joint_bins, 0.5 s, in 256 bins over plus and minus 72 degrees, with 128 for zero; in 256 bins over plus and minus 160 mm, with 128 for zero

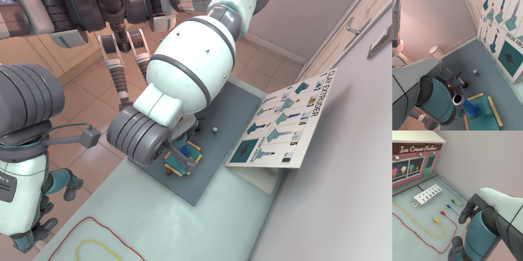R joints 158 38 -105 93 -102 96 -87, 834 -215 259, 0 0 -100, 73 -69 0, 18, tips 24 32 134, 26 85 135, 8 54 93. L joints 157 16 -118 81 128 -115 -171, 730 77 167, 0 -1 -100, 70 -72 1, 14, tips 22 -40 153, 34 -79 155, 8 -69 153. Torso joints 276. Camera 958 1 689, -42 22 -88, 36 93 6

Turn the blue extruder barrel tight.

128 128 128 128 128 128 128 38 128 128 128 128 128 128 128 128 128 128 128 124 120 146 131 155 53 128 134 128 128 124 128 128 121 129 127
